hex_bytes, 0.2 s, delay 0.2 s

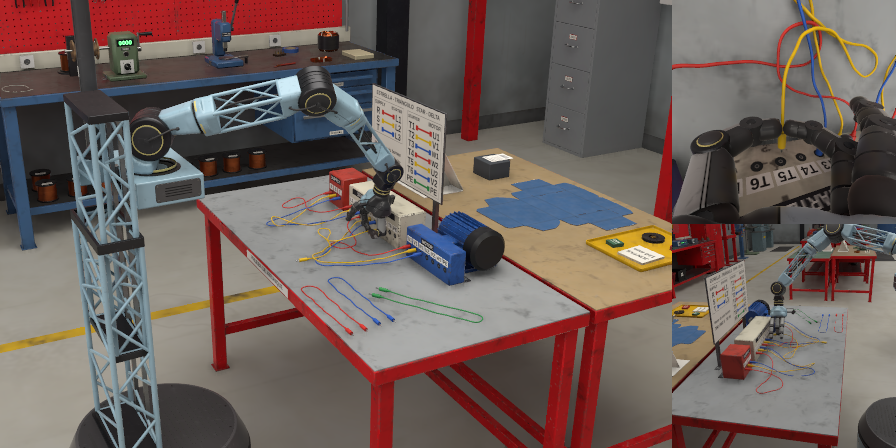R 118 1172 2813, -21 94 27, -47 -34 82, 0, tips 0 -14 157, 30 94 176, 0 9 160, -30 95 176. Camera 1222, 0 38 93, 100 0 0

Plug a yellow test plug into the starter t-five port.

7FB8067FA8008007FFFF28007E681A8007F48008008278278007EC807
